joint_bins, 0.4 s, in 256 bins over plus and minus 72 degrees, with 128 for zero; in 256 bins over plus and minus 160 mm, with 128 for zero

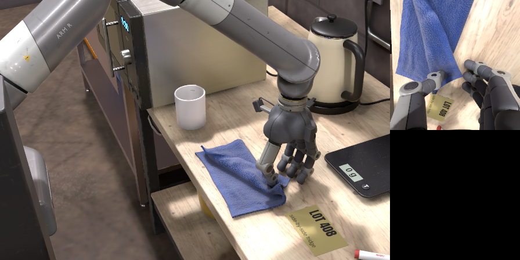R joints 67 53 -31 84 10 65 -53, 88 -607 926, -3 9 -100, 35 -93 -9, 37, tips 0 -32 176, 30 29 178, 0 29 178, -30 29 178. Torso joints 831. Camera -773 -164 1729, 79 -22 -58, -31 -95 -5

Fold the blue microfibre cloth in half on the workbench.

128 128 128 129 127 129 128 39 128 129 128 128 124 128 128 125 128 128 124 128 128
